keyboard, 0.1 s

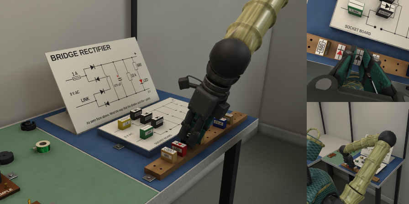R 105 377 738, -28 93 23, 64 0 77, 17. Camera 410, 1 36 93, 100 -2 0

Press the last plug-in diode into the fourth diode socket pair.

> a1 r14 w2 q2 x17
